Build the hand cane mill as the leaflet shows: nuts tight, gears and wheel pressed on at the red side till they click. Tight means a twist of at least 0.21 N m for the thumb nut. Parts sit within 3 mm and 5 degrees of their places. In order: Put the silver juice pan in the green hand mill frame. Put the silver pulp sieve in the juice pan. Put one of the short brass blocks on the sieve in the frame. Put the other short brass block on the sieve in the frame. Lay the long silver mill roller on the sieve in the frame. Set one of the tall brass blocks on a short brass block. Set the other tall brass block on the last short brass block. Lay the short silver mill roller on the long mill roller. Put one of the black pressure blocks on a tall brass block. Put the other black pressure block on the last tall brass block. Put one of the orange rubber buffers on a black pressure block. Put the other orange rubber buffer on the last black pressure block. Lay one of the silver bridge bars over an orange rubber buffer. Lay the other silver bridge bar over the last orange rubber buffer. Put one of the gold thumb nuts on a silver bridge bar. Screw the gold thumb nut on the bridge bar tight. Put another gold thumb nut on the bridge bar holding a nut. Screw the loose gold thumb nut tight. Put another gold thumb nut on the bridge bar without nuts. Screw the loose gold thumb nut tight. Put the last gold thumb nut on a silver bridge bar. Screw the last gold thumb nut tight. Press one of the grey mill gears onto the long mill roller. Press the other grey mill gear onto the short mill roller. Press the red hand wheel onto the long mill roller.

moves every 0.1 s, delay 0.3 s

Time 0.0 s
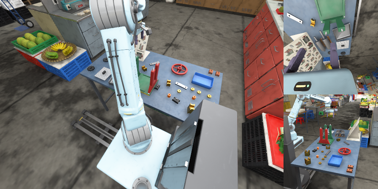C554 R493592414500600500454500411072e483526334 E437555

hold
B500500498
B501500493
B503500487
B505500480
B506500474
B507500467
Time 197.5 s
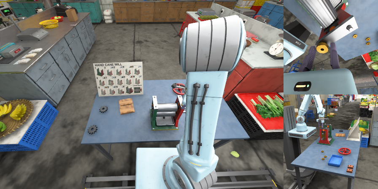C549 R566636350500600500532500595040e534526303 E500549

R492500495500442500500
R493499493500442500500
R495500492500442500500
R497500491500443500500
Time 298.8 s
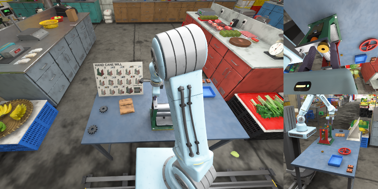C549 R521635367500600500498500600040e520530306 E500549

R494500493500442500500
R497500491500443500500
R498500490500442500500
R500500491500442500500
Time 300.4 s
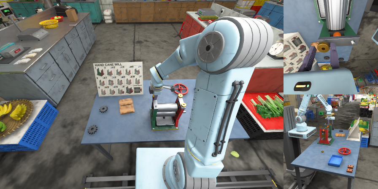C549 R523635358500600500525500403040e545526305 E500549

R504501505500462500500
R502500503500479500500
hold
hold
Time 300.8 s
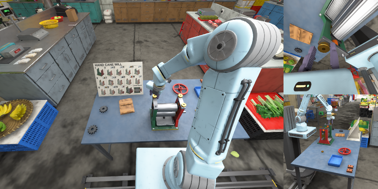C549 R525635360500600500585500447040e552527307 E500549

hold
R499500501
R497499501500500500478
R497500501
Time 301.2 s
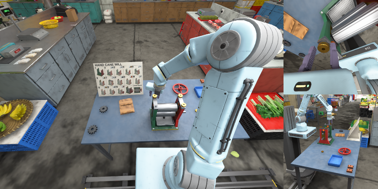C549 R526635360500600500593500463040e554528308 E500549

hold
hold
hold
hold
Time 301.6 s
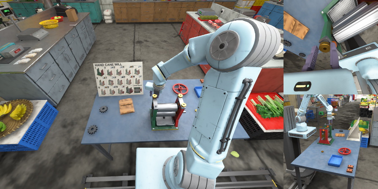C549 R525635361500600500593500463028e553528308 E500549

R500500500500503500500
R499500498500517500500
R498500497500534500500
R497500496500546500500
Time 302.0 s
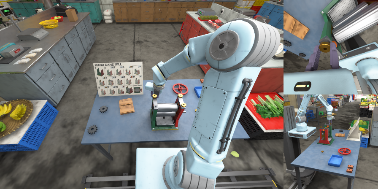C549 R525635361500600500593500463027e553528308 E500549

R496500496500552500500
R495500497500553501500
R494499498500554501500
R494499499500554500500
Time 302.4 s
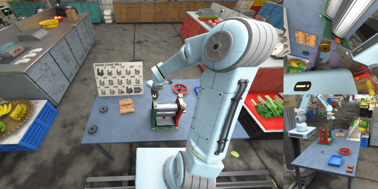C549 R524635359500600500561500421027e550527307 E500549

R494499501501554500500
R494499502501555500500
R494499503500555500500
R495499504500555500500
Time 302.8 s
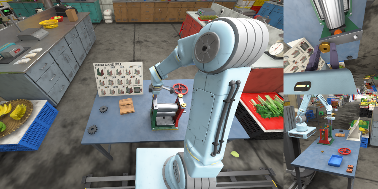C549 R521635359500600500484500401027e543526305 E500549

R496499505501555500500
R497499506501556500500e482502499
R499499507500557500500
R500499507500558500500
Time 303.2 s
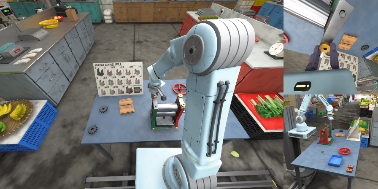C549 R519635360500600500417500445027e537526304 E500549

R502499507501558500500
R503499507500558500500
R504499506500559500500
R505499505500558500500
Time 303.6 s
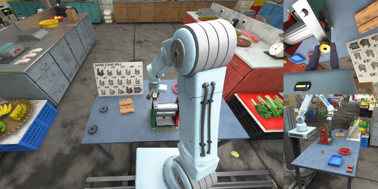C549 R518635363500600500404500527027e530527305 E500549

R506499504500557500500
R507499502500558500500
R507499501500559500500
R507499499500557500500
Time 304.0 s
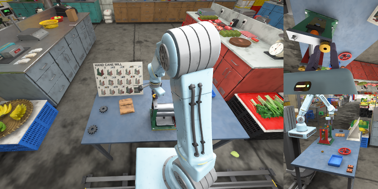C549 R520635365500600499458501591027e524529305 E500549

R507499498500558500500
R506499497500558500500
R506499495500559500500
R504499494500558500500
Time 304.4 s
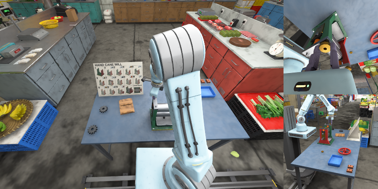C549 R523635365500600499543501590027e518530304 E500549

R503499494500558500500
R502499494500555500500
R501499494500549500500e473511494
R500499496500535500500e474512495
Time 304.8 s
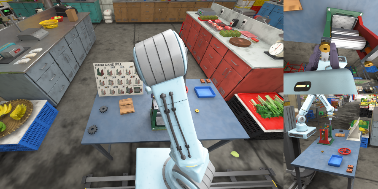C549 R525635363499600499597501525027e510532302 E500549

R501499498500517500500
hold
hold
R501499500500500500515
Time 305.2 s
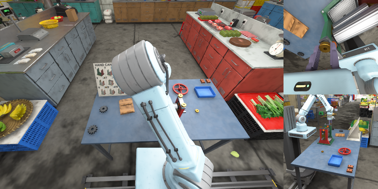C549 R525635361499600500593501464027e499537300 E500549

R501499500500500499513
hold
hold
R501501500500498500500
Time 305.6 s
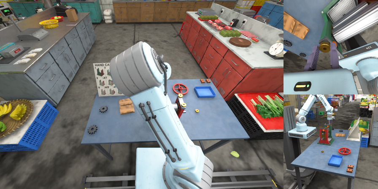C549 R525635361499600500593501462036e498537300 E500549

R503501501500484500500
R504501504500468500500
R503500507500454501500
R500500509499446500500
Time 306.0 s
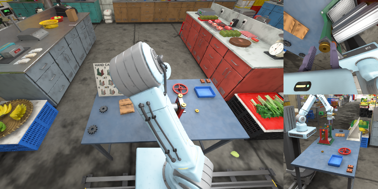C549 R525635361500600500594500466040e498537300 E500549

R497499509500443500500
R495500508500442500500
R494500507500442500500
R492500506500443500500
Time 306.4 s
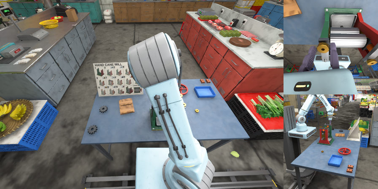C549 R526635364500600499593500536040e507534303 E500549

R491500504500442500500
R491499502499443500500
R491499500499442500500
R491500498500442500500
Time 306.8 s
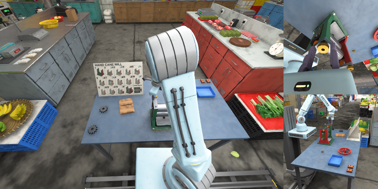C549 R523635367500600500533500594040e516531305 E500549

R491500495500442500500
R492500494500442500500
R494500493500442500500
R496500492500443500500
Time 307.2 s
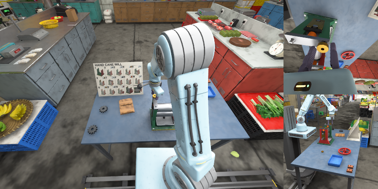C549 R519635366500600500449500586040e522530306 E500549

R498500490500442500500
R500500490500443500500
R502500491500443499500
R504500491500443499500
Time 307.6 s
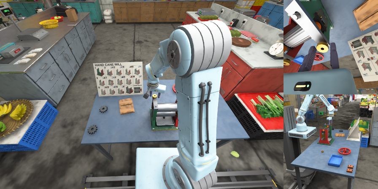C549 R517635363500600500401500516040e529528305 E500549

R505500493500445500500
R507500494500446500500
R508500496500445500500
R508500497500446500500
